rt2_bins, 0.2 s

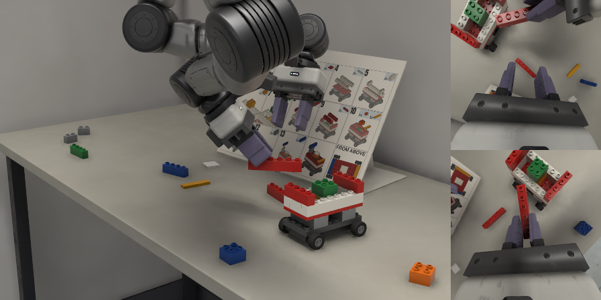R 213 -21 135, 65 7 -75, 11 -99 0, 14. L 250 90 170, -14 -46 -88, -96 29 0, 38. Base. Camera 404 -1137 488, -21 93 -29, 97 22 0

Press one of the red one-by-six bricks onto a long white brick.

0 146 119 136 128 129 163 255 121 136 118 117 132 173 153 128 128 128
